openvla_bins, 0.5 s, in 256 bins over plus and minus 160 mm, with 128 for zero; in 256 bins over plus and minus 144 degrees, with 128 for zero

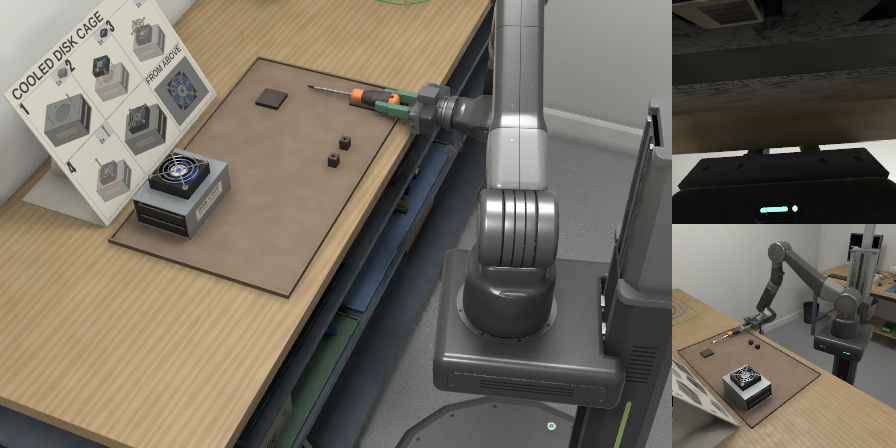R 100 -250 2087, -91 -22 35, -40 65 -64, 33. Base. Camera 1317, -3 -71 -70

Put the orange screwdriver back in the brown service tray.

128 130 129 128 128 128 131 128 128 128
